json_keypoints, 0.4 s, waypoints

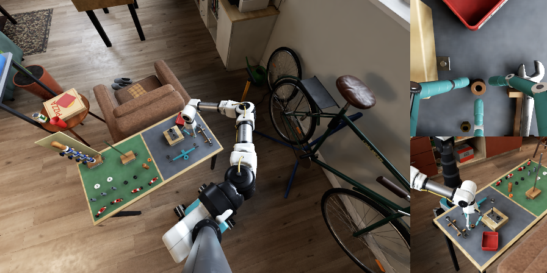R 530 -309 22, 0 0 -100, -61 -79 0, 36, tips 0 -24 199, 22 12 200, -21 12 199. Camera 36 -48 1167, 33 -26 -91, -63 -78 0
{"arm": {"points": [530.0, -309.2, 141.9, 547.2, -287.0, 21.9, 513.2, -331.3, 21.9], "thumb": [0.0, -24.2, 199.2], "index": [21.6, 12.4, 199.9], "middle": [-20.8, 12.0, 199.2]}}

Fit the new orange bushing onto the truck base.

{"arm": {"points": [524.2, -253.4, 201.9, 541.2, -230.8, 82.0, 507.2, -275.0, 81.8], "thumb": [0.0, -23.4, 199.2], "index": [21.1, 12.2, 200.0], "middle": [-21.2, 12.9, 199.2]}}
